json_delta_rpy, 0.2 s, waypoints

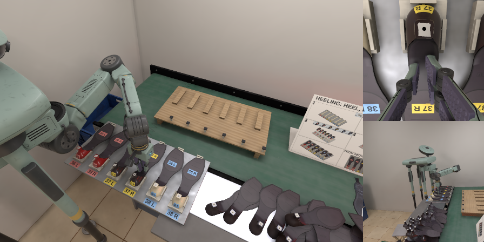R 378 -252 71, -2 1 -100, -15 99 1, 12. Base. Camera 91 -611 783, 60 38 -70, 56 -83 3

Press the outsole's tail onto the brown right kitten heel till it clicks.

{"arm": {"position": {"x": 0.8, "y": -2.1, "z": -6.0}, "rotation": {"roll": -0.4, "pitch": -0.9, "yaw": 0.2}}, "base": {"forward": 0.0, "left": -0.2, "turn_left": 0.0}}
